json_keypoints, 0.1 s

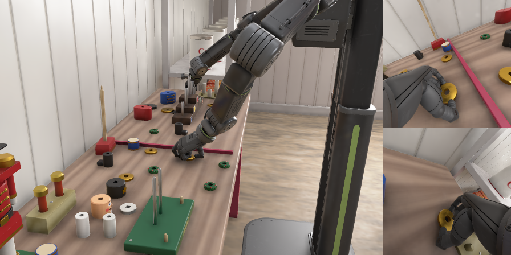R 546 -486 -2, 0 0 -100, 50 -87 0, 24, tips 13 14 90, 13 64 91, 5 37 58, -8 34 52, -18 33 47. L 408 232 -1, 5 -33 -94, -99 -17 0, 24, tips 14 -14 91, 14 -64 92, 6 -37 58, -8 -34 52, -17 -33 47. Base. Camera 196 1318 507, 17 -92 -34, -98 -19 1
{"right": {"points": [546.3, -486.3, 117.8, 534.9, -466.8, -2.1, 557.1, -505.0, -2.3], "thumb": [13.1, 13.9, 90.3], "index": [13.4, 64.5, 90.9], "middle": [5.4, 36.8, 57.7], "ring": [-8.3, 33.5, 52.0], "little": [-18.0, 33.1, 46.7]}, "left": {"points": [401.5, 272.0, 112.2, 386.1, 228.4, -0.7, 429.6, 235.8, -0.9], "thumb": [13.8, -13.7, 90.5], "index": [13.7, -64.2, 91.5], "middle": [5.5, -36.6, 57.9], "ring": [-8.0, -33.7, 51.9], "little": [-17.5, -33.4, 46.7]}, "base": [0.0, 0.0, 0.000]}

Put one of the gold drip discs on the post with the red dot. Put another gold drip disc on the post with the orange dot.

{"right": {"points": [546.1, -486.3, 121.3, 538.3, -473.0, 1.4, 553.1, -498.5, 1.3], "thumb": [13.2, 16.5, 89.8], "index": [13.3, 59.9, 90.2], "middle": [5.3, 36.8, 56.0], "ring": [-8.3, 33.6, 51.1], "little": [-17.4, 33.6, 45.6]}, "left": {"points": [401.9, 271.6, 116.2, 394.0, 229.3, 3.3, 422.5, 234.2, 3.2], "thumb": [13.3, -17.3, 90.2], "index": [14.3, -59.9, 90.8], "middle": [5.5, -36.6, 56.2], "ring": [-8.1, -33.8, 50.9], "little": [-17.5, -33.3, 45.0]}}
